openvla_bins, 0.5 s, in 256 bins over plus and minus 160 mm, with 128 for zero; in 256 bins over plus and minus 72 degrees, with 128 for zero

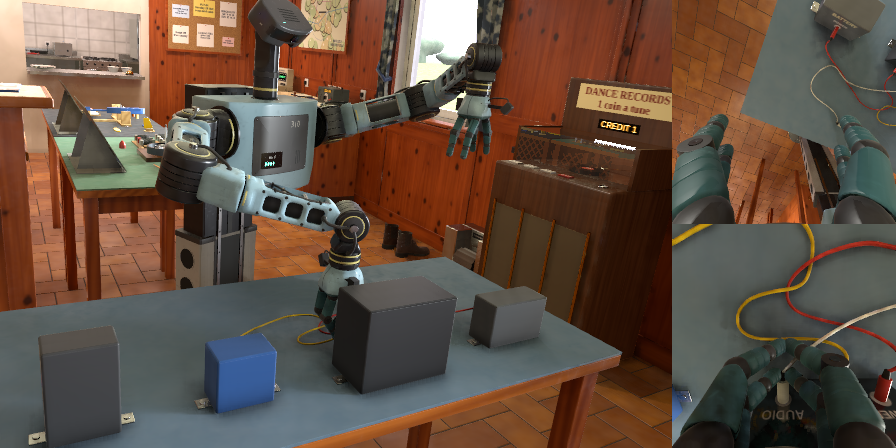R 0 203 1135, -11 94 31, 87 -6 48, 0, tips 19 -4 132, 19 7 132, -19 7 132, -19 -10 132. L 329 -183 1421, -9 95 29, -61 18 -77, 112, tips 19 66 131, 19 -66 131, -19 -66 131, -19 66 131. Base. Camera 571, 9 -95 -29

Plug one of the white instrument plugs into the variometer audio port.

126 127 131 128 128 128 0 128 128 128 128 128 128 128 128 128 128 128 128 128 128 127 128 128 128 255 128 128 128 128 128 128 128 128 128 128 128 128 128 128 128
